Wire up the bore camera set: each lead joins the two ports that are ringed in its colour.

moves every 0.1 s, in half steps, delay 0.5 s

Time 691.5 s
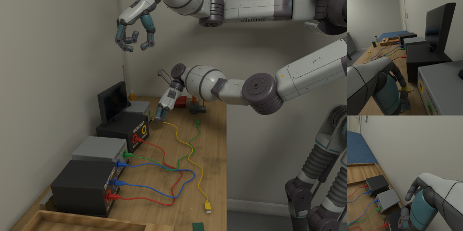C525 R469547472501600500407501463011t524536634i526580635m509554592e544528579 L474637525459591496506507600003t523459633i528428636m509444578e573582468

hold
hold
hold
hold
hold
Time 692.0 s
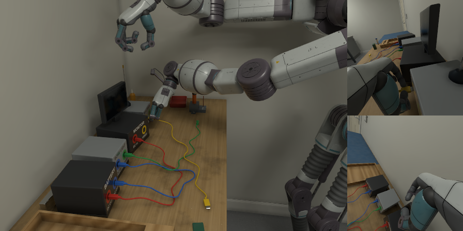C525 R470547472501600500407501463011t524536634i526580635m509554592e544528579 L472637525461592496506507600003t523459633i527428636m509444578e571575473

hold
hold
hold
L496500501e497490503
L487502503e494478515
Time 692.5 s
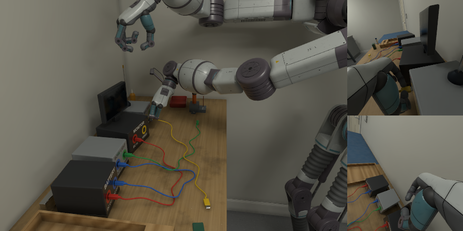C525 R469547472501600500407501463011t524536634i526580635m509554592e544528579 L471637525461592496506507600003t524459633i527428636m509444578e570575473

L480502505e496472524
L482502504
L489502503t506476488i505524483
hold
hold
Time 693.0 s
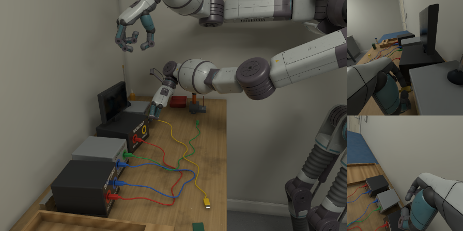C525 R469547472501600500407501463011t524536634i526580635m509554592e544528579 L471637525461592495505507600003t524459633i527428636m509444578e570573474

R496502501 L498502501
hold
hold
hold
L500500500
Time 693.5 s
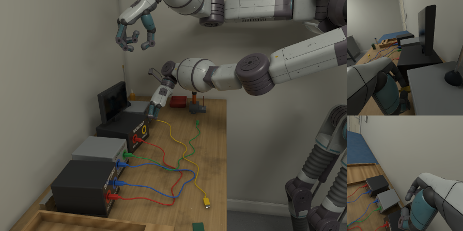C525 R470547471501600500407501463011t524536634i526580635m509554592e544528579 L469637526461592496505507600003t523459633i527428636m509444578e570571475

hold
hold
hold
L500500500
hold
